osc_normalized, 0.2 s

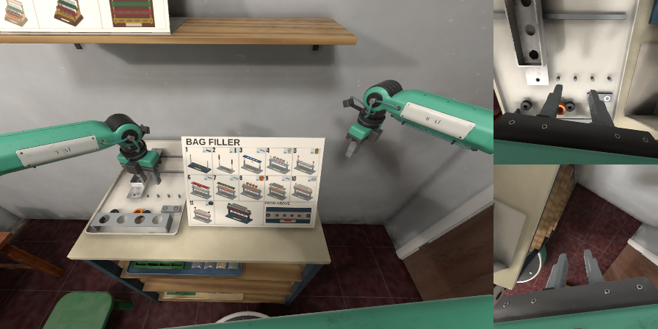R 616 -418 158, 1 0 -100, 53 -85 0, 27. L 597 287 100, 1 0 -100, -27 -96 0, 43. Base. Camera 136 -7 626, 69 -6 -72, -8 -100 0

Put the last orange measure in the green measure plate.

[0.000, 0.000, 0.000, 0.000, 0.000, 0.000, 0.51, -0.229, 0.145, -0.094, -0.013, -0.001, 0.132, 0.22, 0.000, 0.000, 0.000]
